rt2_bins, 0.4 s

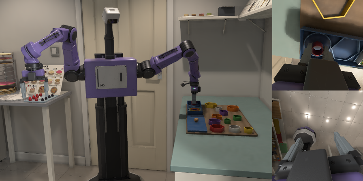R 521 -388 1064, 0 0 -100, 0 -100 0, 94. L -74 628 828, 1 0 -100, 95 -31 1, 34. Camera 1881 -90 1344, -97 14 -20, 14 99 -2

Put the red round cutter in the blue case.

0 128 128 128 128 128 128 0 128 128 123 128 128 128 187
